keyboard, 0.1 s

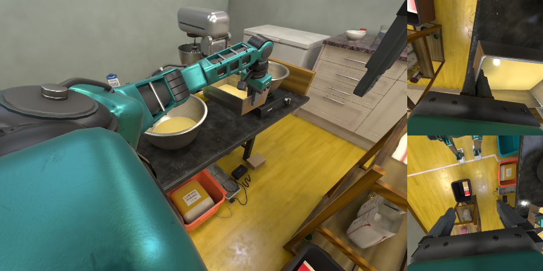R 215 85 136, 0 100 0, -62 0 79, 94. L 193 352 580, 14 97 20, -63 -7 78, 8. Camera 545, 0 68 73, 100 0 0

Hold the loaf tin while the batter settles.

L> a1 r12 s5 x8
